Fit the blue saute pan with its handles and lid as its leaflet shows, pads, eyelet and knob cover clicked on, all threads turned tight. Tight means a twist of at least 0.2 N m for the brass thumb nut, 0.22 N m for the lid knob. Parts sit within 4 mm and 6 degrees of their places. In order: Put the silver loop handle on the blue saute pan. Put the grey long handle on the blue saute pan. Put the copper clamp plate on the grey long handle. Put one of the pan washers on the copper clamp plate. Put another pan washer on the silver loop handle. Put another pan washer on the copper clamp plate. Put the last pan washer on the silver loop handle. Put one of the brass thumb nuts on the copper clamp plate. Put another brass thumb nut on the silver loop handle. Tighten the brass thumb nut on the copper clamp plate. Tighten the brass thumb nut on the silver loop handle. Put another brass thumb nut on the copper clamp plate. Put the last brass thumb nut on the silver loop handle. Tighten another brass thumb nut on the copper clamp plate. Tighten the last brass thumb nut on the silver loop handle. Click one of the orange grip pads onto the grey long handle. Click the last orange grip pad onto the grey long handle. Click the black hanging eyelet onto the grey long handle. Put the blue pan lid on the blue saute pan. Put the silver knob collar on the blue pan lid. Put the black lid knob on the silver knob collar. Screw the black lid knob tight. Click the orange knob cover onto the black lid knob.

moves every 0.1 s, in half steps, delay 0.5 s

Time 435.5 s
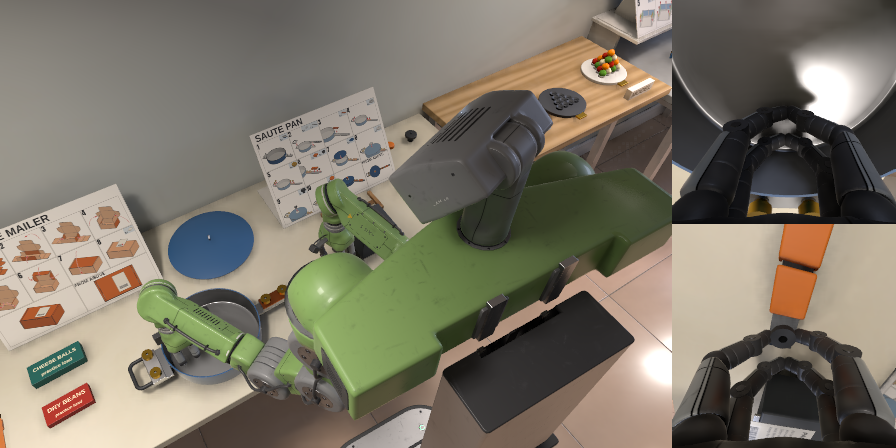C550 R489791463500600501427499568020t518481646i518517646m482506646r482495646e548744417 L393802400500600500555500417000t519508645i518499645m482497645r482506645e460746364

R497504497
R498504495
R502504496
R503504499
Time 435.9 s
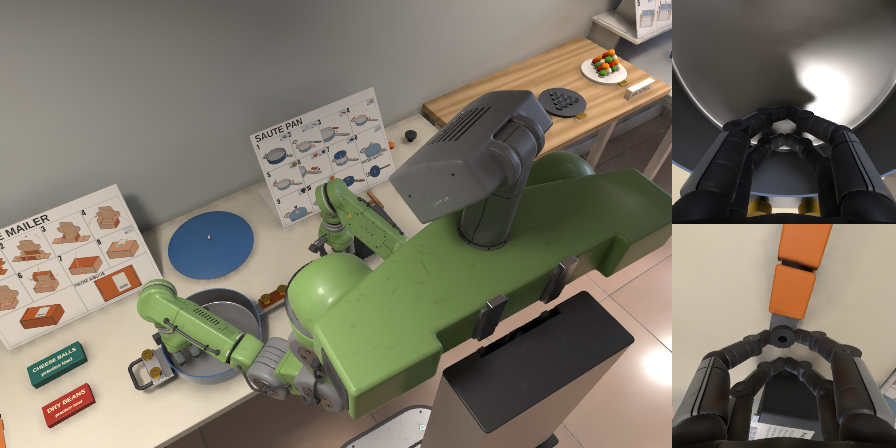C550 R489791464500600500427500568020t518481646i518517646m482506646r482495646e548744417 L393802400500600500555500417000t519508645i518499645m482497645r482506645e460746364

R504504502
R504506502
R502504505
R499504506
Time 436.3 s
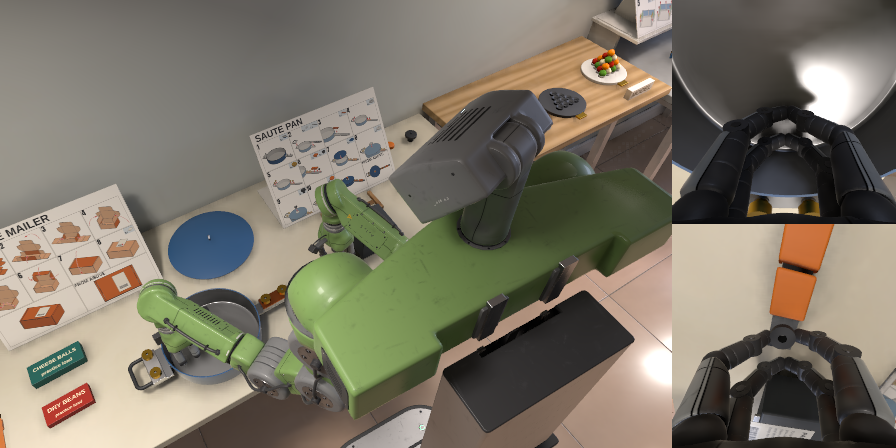C550 R488791463500600501427499568020t518481646i518517646m482506646r482495646e548744417 L393802400500600500555500417000t519508645i518499645m482497645r482506645e460746364

R498504505
R494502504
R496502500
R496504498
